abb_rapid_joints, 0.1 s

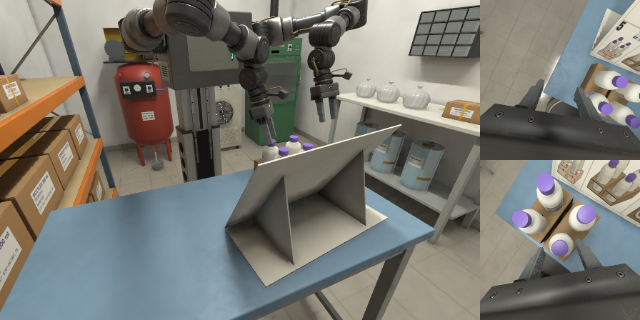R joints 99 -4 -111 111 -61 -17 -18, 437 52 1003, 25 21 -95, 65 -76 0, 60. L joints 108 44 -118 130 -70 -18 -2, 476 292 1045, 31 2 -95, 8 -100 0, 60. Torso joints 837. Base. Camera 1018 -436 1294, -76 47 -45, 53 85 -1
T_ROB_R: MoveAbsJ [99.2,-3.9,-111.4,111.5,-60.9,-17.3,-17.6], vmax, fine, tool0;
T_ROB_R: g_MoveTo 60.4;
T_ROB_L: MoveAbsJ [107.8,43.6,-117.5,130.2,-69.7,-18.1,-1.7], vmax, fine, tool0;
T_ROB_L: g_MoveTo 60.3;
Set_torso [837.3];
Set_base [0.0,0.0,0.0];

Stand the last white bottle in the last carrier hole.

T_ROB_R: MoveAbsJ [104.8,-2.3,-107.1,116.3,-63.8,-12.6,-13.3], vmax, fine, tool0;
T_ROB_L: MoveAbsJ [107.8,43.5,-117.5,130.2,-69.7,-18.1,-1.7], vmax, fine, tool0;
